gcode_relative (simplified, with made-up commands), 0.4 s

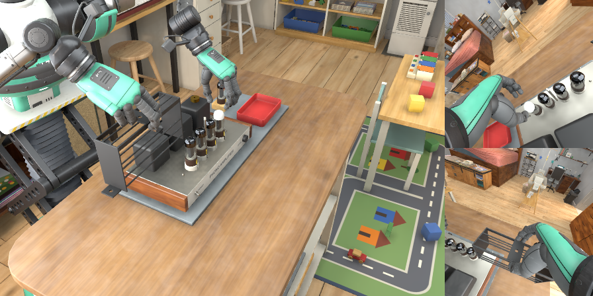R 546 -76 312, -4 37 -93, 99 13 0, 50, tips 14 13 124, 23 78 125, 6 78 125, -10 42 56, -22 42 51. L 505 234 187, 1 0 -100, -99 -12 -1, 40, tips 15 -20 124, 24 -74 125, 6 -74 126, -10 -40 66, -22 -39 59. Base. Camera 1071 -517 738, -47 64 -60, 81 59 0

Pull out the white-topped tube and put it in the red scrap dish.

T1 G91 G1 X0.0 Y0.0 Z0.0 A0.0 B0.0 C0.0 S35.3
T2 G91 G1 X-1.2 Y-0.4 Z-41.8 A0.0 B0.6 C0.0 S39.6
